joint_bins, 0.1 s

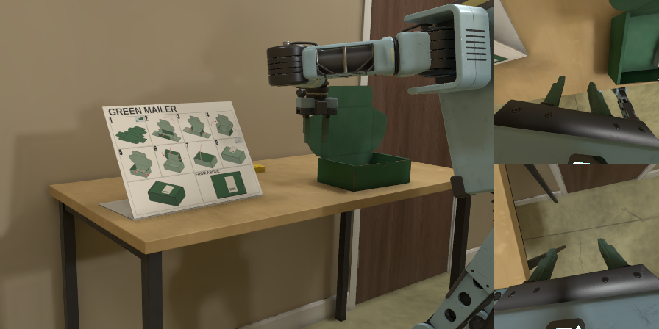R joints 115 78 -120 63 113 -50 -29, 479 -685 114, 37 3 -93, 10 -99 1, 78. L joints 99 49 -86 109 84 -90 40, 456 234 162, -1 1 -100, -35 -94 0, 44. Torso joints 470. Base. Camera -759 1296 379, 81 -55 -18, -56 -83 1

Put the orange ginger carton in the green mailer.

128 128 128 128 128 128 128 180 128 128 128 128 128 128 128 101 128 130 124 132
